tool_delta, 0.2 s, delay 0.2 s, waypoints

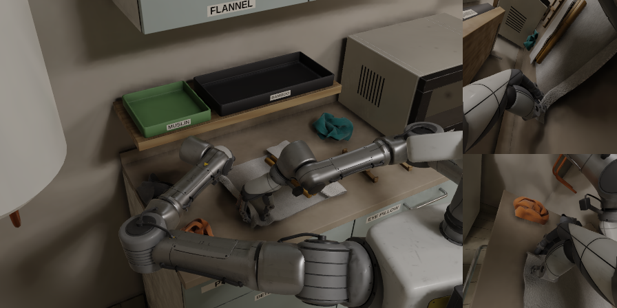R 62 975 980, 0 100 -1, -100 0 2, 26, tips 15 29 134, 25 72 136, 7 71 135, -11 72 132. L -49 967 1162, -18 93 32, -74 8 -66, 0, tips 18 -46 133, 25 -62 136, 7 -62 137, -11 -53 131. Base. Camera 996, 0 61 80, 100 1 0

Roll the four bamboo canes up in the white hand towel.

R500500494500500499501t500500500i500500500m500500500r500500500 L500500499500500500499t501485494i498513495m499509496r500500500
